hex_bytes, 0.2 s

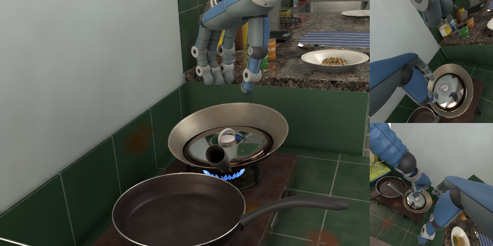R 309 80 915, 0 100 0, -91 0 41, 154, tips 26 -17 196, 37 167 199, 7 168 200, -22 168 194. L 95 278 920, -8 100 3, 55 7 -83, 50, tips 26 -37 198, 37 -113 200, 7 -113 200, -22 -114 194. Camera 551, -3 38 92, 100 7 0

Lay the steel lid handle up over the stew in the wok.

8058028008008008000008008008008008008008008008008008008007D189570D800800800AC6800800800800800800800800800800800800
